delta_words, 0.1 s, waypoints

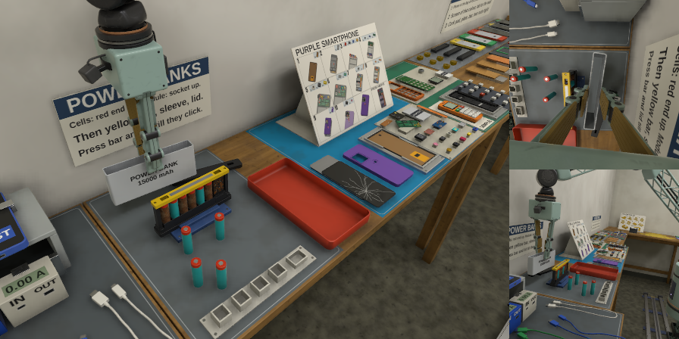R -206 454 622, 2 100 -1, -57 2 82, 28. Camera 597, 2 61 79, 100 -3 0

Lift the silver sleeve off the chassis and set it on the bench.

R left 5 down 59 away 3 tipleft 1 close 2
